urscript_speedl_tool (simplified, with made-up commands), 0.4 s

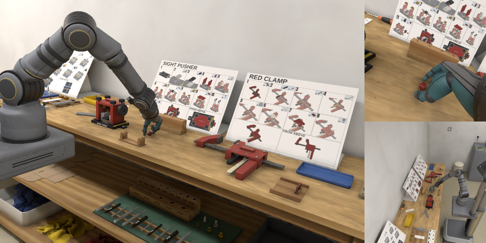R -103 408 1192, -30 92 27, 71 2 71, 19, tips 13 18 104, 13 61 105, 5 36 62. Base. Camera 422, 2 28 96, 100 -7 0

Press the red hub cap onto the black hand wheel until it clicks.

speedl(in_tool([-0.009, -0.001, -0.008, 0.08, -0.12, -0.30]), a=5)
rq_move(198)
set_thumb([0.000, 0.000, 0.000])
set_index([0.000, 0.000, 0.000])
set_middle([0.000, 0.000, 0.000])
set_base([0.000, 0.000, 0.000])
